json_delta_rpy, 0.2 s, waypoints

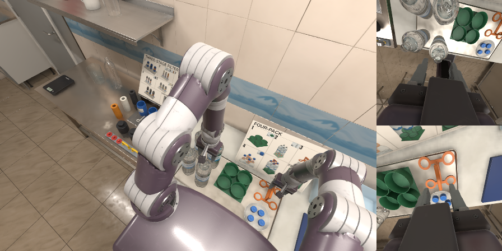R 473 -203 137, -1 0 -100, -3 -100 0, 50. L 340 158 358, 1 0 -100, -1 -100 0, 55. Base. Camera 6 39 1058, 49 32 -81, 55 -84 0

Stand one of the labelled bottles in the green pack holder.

{"right": {"position": {"x": 1.2, "y": -2.6, "z": -17.1}, "rotation": {"roll": -0.1, "pitch": -0.6, "yaw": 0.1}}, "left": {"position": {"x": -0.2, "y": 0.0, "z": -0.4}, "rotation": {"roll": 0.0, "pitch": 0.1, "yaw": 0.0}}, "base": {"forward": 0.6, "left": 0.2, "turn_left": 0.0}}
